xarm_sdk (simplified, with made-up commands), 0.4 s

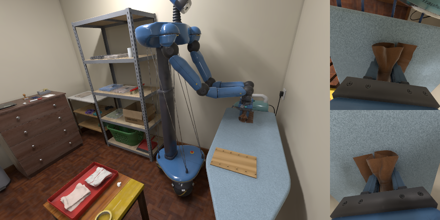R 573 22 897, -1 9 -100, -100 -2 0, 34. L 571 127 897, 1 -9 -100, 100 2 1, 34. Base. Camera 617 -1171 1476, -50 76 -41, 85 52 -8
right.set_servo_cartesian([572.9, 21.6, 897.0, 179.8, 4.9, -88.9])
right.set_gripper_position(312)
left.set_servo_cartesian([570.9, 127.4, 896.8, 179.7, 5.1, 90.9])
left.set_gripper_position(307)
base.move(0.0, 0.0, 0.0)

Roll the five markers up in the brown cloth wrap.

right.set_servo_cartesian([573.1, 22.0, 897.1, 180.0, 4.9, -88.9])
right.set_gripper_position(311)
left.set_servo_cartesian([570.9, 126.9, 896.9, 179.7, 5.1, 90.9])
base.move(0.2, 0.0, 0.0)
